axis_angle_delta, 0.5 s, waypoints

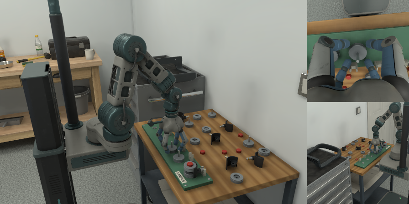R 357 -93 41, 0 0 -100, 76 65 0, 62, tips 0 -40 157, 40 0 157, 0 40 157, -40 0 157. Base. Camera -38 -1086 714, 28 88 -39, 95 -31 -3

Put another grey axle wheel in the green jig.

position: 4.1 -0.3 4.0; rotation: 0.72 -0.22 -0.66 0.3; gripper: 6.2; thumb: 0.0 0.0 0.0; index: 0.0 0.0 0.0; middle: 0.0 0.0 0.0; ring: 0.0 0.0 0.0
base: 0.0 0.0 0.0
